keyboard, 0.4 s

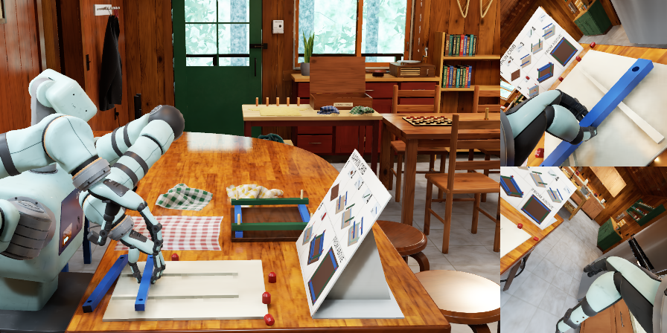R -202 383 1001, 0 100 0, 98 0 -20, 81, tips 13 -10 103, 18 89 104, 3 90 105. L -235 598 1334, 0 100 1, -100 0 -3, 15, tips 13 -26 104, 18 -54 105, 4 -54 105. Base. Camera 1626, 0 24 97, 100 0 0

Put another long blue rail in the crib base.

L> r21 x14
